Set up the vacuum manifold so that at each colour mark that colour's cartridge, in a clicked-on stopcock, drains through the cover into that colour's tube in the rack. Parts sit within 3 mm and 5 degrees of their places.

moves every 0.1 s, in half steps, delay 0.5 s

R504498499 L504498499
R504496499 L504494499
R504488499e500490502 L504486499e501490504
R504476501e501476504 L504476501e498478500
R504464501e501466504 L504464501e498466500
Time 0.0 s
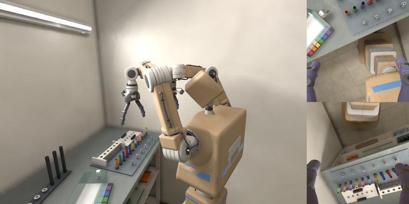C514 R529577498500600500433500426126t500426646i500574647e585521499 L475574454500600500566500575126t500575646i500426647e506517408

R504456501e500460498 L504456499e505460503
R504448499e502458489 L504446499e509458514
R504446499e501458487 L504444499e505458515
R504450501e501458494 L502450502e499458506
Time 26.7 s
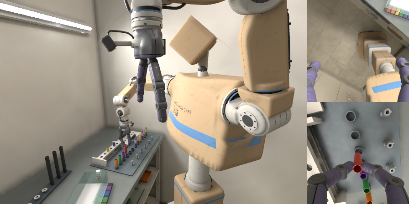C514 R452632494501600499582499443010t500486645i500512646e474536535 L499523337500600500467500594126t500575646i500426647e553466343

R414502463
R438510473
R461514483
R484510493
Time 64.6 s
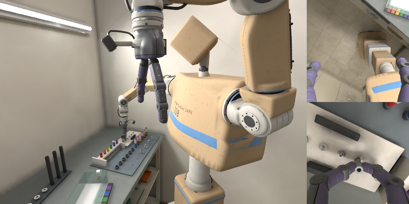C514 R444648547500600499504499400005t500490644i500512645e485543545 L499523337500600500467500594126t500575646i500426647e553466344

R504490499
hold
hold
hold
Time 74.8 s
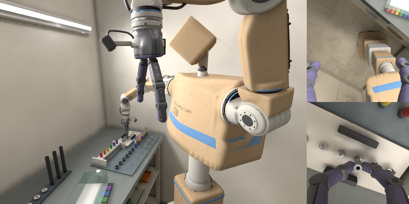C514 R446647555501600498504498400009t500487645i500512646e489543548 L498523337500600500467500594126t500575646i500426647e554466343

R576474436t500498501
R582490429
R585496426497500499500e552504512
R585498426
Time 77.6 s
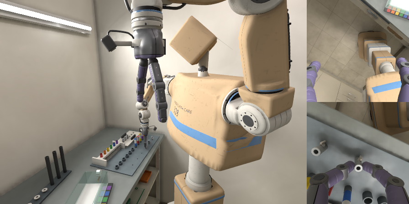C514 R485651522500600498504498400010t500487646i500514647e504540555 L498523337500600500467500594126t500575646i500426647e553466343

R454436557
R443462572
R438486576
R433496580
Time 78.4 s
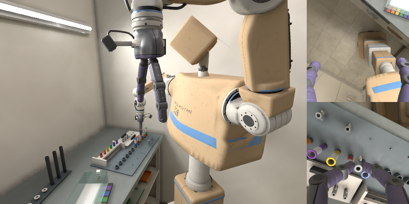C514 R473631536500600497504497400008t500488645i500512646e514534558 L498523337500600500467500594126t500575646i500426647e553466343

R457546556
R475550534
R493540514
R501522504
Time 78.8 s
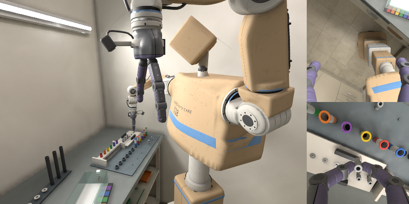C514 R458631553501600496504496400008t500488645i500512646e504536555 L498523337500600500467500594126t500575646i500426647e554466343

hold
hold
hold
hold
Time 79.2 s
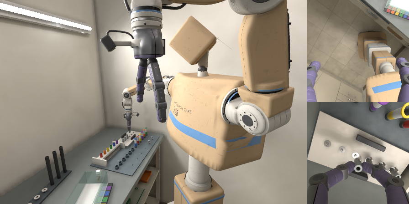C514 R450641563501600496504496400008t500488645i500512646e493541550 L498523337500600500467500594126t500575646i500426647e554466343

hold
R503502497
R503506497
R503506497
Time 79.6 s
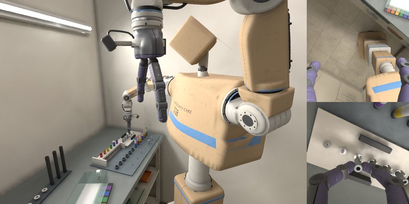C514 R450643564500600497504497400008t500488645i500512646e493542550 L499523337500600500467500594126t500575646i500426647e554466343

R504506499
R504506499
R504506499
hold
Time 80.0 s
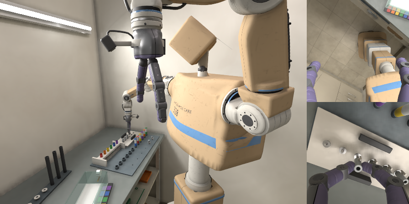C514 R450644564500600497504497400008t500488645i500512646e493542550 L498523337500600500467500594126t500575646i500426647e554466343

R504498499
hold
hold
R504500500t500518492i500474486
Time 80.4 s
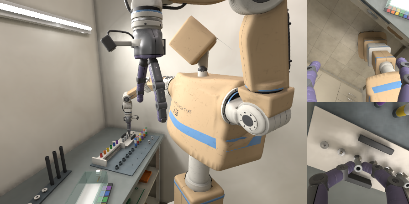C514 R450646563500600497504497400008t500488645i500512646e492543549 L498523337500600500467500594126t500575646i500426647e554466343

R504504500t500529483i500460472
R503508501t500533479i500455465
R502510499i500454464
R504514500499498498500
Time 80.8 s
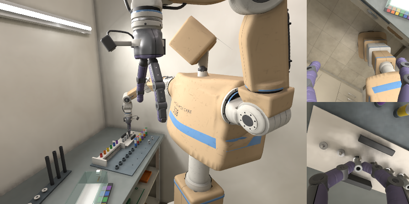C514 R450646563500600497504497400008t500488645i500512646e492543549 L498523337500600500467500594126t500575646i500426647e554466343

R503518501i500454465
R502518499t500531479
R503516497
R503514497500500500500
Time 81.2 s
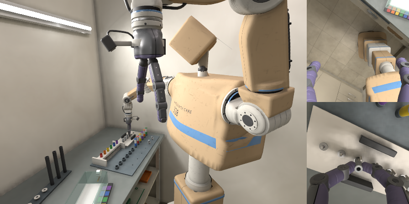C514 R450647564500600497504497400006t500490645i500512645e491544549 L498523337500600500467500594126t500575646i500426647e554466343

hold
hold
hold
R503502497
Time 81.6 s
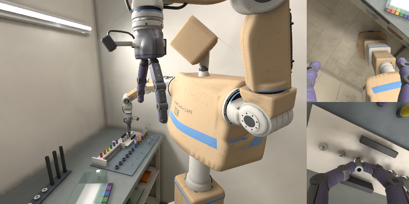C514 R450648564501600497504497400005t500490644i500512645e490545548 L499523336500600500467500594126t500575646i500426647e553466343

R503490497
R504490499
hold
hold
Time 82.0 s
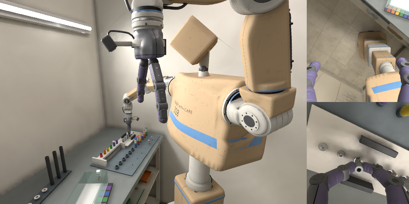C514 R450648564500600497504497400005t500490644i500512645e490545548 L499523337500600500467500594126t500575646i500426647e553466343

hold
R503494497
Rt500523487i500465478
R503496497t500507497i500488496
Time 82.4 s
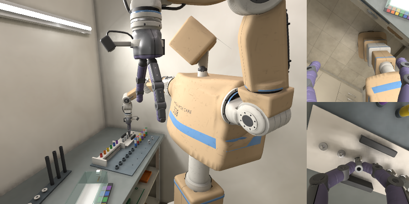C514 R450647564501600496504496400005t500490644i500512645e491544549 L498523338500600500467500594126t500575646i500426647e554466343

R502496495t500499500i500501500
Rt500497500i500503500
R501494497t500501499i500500499
R501482497t500500499i500502500
R507464495t500496500i500505500
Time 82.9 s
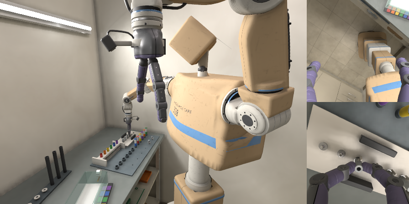C514 R450647564501600497504497400006t500490644i500512645e491544549 L498523337500600500467500594126t500575646i500426647e554466343

R523448487t500493501i500506501
R542442475t500493501i500505501
R566458461t500496501
R581478451500500500500e574480524
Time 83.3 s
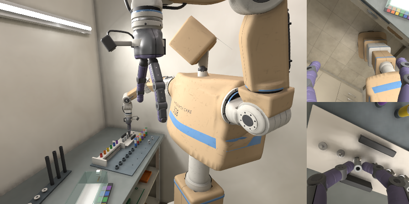C514 R450647563501600497504497400011t500486645i500514645e492543549 L498523337500600500467500594126t500575646i500426647e554466343

R588490446i500501500e575486520
R589498443e569488516
R589500443e561488508
R587504444500500500500
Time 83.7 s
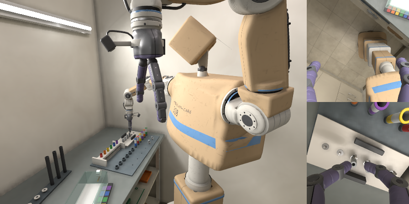C514 R456637560500600497504497400024t500479645i500520646e503537555 L498523337500600500467500594126t500575646i500426647e554466343

R580518451
R566532459
R542538475
R518532491
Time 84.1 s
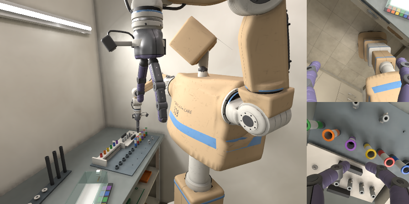C514 R472635550500600498504498400025t500478646i500520646e516534558 L499523337500600500467500594126t500575646i500426647e553466343

R507516497
R504502499
hold
hold
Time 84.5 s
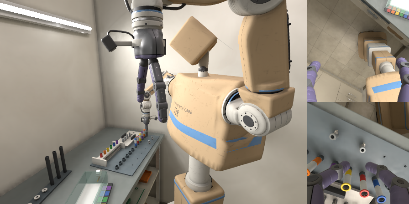C514 R490641539500600498504498400026t500478646i500521646e524533559 L499523337500600500467500594126t500575646i500426647e553466344

R504512499
R504528499t500504500i500495500
R501530497
R501524497t500504500
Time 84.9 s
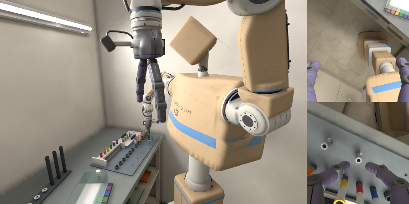C514 R491645539500600498504498400026t500478646i500521646e523533559 L498523337500600500467500594126t500575646i500426647e553466344

R504512499t500504500i500495500
Rt500504500i500495500
Rt500504500i500495500
Rt500504500i500495500
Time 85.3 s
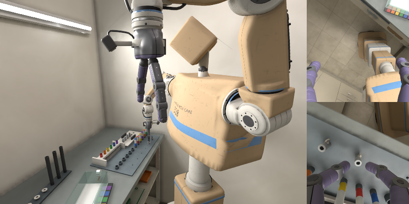C514 R491648539500600498504498400024t500479646i500520646e520534559 L499523337500600500467500594126t500575646i500426647e553466344

Rt500502499i500497498
R502494499t500505498i500491496
R502482499t500509496i500485493
R502464499t500510495i500485493
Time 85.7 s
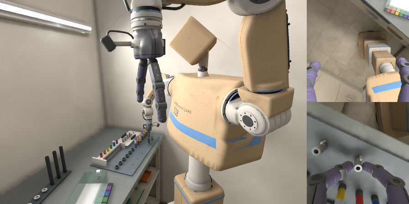C514 R491652539500600498505498400012t500485646i500514647e517536558 L498523337500600500467500594126t500575646i500426647e553466344

R497440503t500511496i500485494
R489424511
R472424526t500510496
R452434543
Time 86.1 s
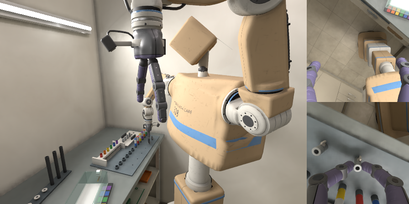C514 R491651539500600498505498400009t500486646i500512646e517536558 L498523337500600500467500594126t500575646i500426647e553466344

R436458555
R427482565
R428494567
R427498565
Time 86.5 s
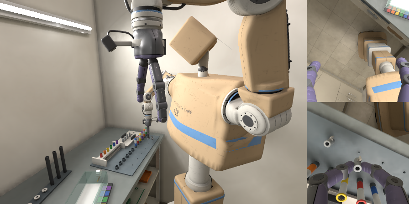C514 R489638541500600498505498400008t500487646i500512646e526530559 L499523337500600500467500594126t500575646i500426647e553466344

R426500568
R429506565
R440528556
R453548544
